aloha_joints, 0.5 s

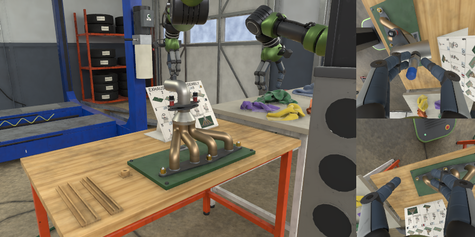R joints 3 -24 132 -42 -109 -96, 290 -300 321, 0 1 -100, 18 98 1, 62, tips 0 -40 145, 12 39 146, -12 39 147. L joints -32 40 60 -7 -66 -167, 649 -122 360, -10 3 -99, 94 -33 -10, 22, tips 0 20 145, 12 -18 146, -12 -21 147. Torso joints 829. Base. Camera -268 572 453, 76 -60 -25, -62 -79 -1
[-0.558, 0.703, 1.039, -0.130, -1.157, -2.910, 0.18, 0.000, 0.020, 0.145, 0.012, -0.018, 0.146, -0.012, -0.021, 0.147, 0.045, -0.415, 2.308, -0.734, -1.901, -1.682, 0.49, 0.000, -0.040, 0.145, 0.012, 0.039, 0.146, -0.012, 0.039, 0.147, 0.829, 0.000, 0.000, 0.000]

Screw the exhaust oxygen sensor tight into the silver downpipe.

[-0.611, 0.826, 0.820, -0.572, -1.473, -1.848, 0.24, 0.000, 0.024, 0.145, 0.012, -0.023, 0.147, -0.012, -0.024, 0.147, 0.045, -0.414, 2.307, -0.734, -1.901, -1.683, 0.49, 0.000, -0.040, 0.145, 0.012, 0.039, 0.147, -0.012, 0.039, 0.147, 0.829, 0.000, 0.000, 0.000]
